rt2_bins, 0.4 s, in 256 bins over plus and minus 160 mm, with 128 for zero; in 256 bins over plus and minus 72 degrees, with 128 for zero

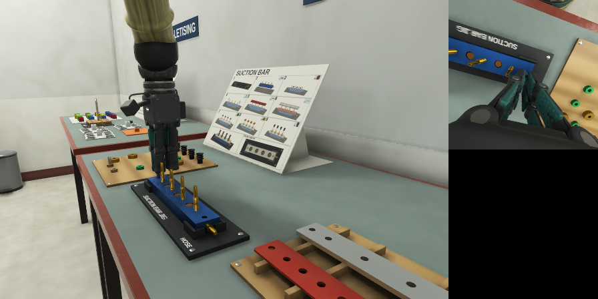R 678 -101 841, 0 0 -100, 9 100 0, 7. Camera 422 -679 1019, 57 79 -24, 81 -59 -2

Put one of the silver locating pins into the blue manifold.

0 128 128 121 128 128 128 255
